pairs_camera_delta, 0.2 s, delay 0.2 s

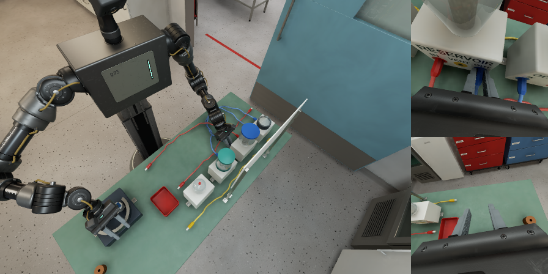R -326 364 739, 56 74 38, -60 68 -43, 40. L 149 47 1172, 43 77 47, -68 62 -40, 16. Base. Camera 1077, 6 -50 -87

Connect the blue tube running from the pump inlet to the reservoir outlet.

R: position x=+25 y=-18 z=+48 rotation rx=-2.1 ry=+4.2 rz=+3.6 grip=+7 | L: position x=+1 y=+0 z=-1 rotation rx=+0.1 ry=+0.0 rz=+0.0 grip=+16 | base forward=+0 left=+0 turn_left=+0.0
